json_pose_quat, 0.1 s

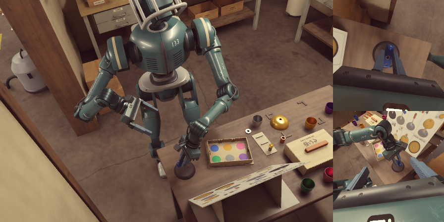R 450 -128 306, 31 74 -60, 92 -38 1, 110. L 535 -34 78, 7 -40 -91, -98 -17 0, 21. Base. Camera 1180 -122 1145, -67 6 -74, 21 97 -11
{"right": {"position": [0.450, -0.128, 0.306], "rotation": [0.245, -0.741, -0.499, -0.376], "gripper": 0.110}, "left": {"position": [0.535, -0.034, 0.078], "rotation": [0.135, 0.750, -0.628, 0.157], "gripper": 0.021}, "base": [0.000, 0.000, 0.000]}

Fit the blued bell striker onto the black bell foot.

{"left": {"position": [0.535, -0.034, 0.075], "gripper": 0.011}}
